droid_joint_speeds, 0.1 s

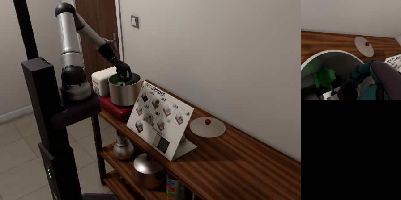R joints -64 45 -31 101 -24 43 112, 479 209 232, 0 -1 -100, 61 -79 1, 35, tips 14 22 124, 24 73 126, 6 72 125, -10 43 56, -22 42 51. Torso joints 836. Base. Camera -463 -1245 1054, 54 68 -50, 77 -63 -3

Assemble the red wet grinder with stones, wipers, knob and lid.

[0.35, 0.43, -0.04, -0.88, 0.91, 1.35, 0.93, 0.78, 0.000, 0.000, 0.000, 0.000, 0.000, 0.000, 0.000, 0.000, 0.000, 0.000, 0.000, 0.000, 0.000, 0.000, 0.000, -0.001, 0.000, 0.000, 0.00]
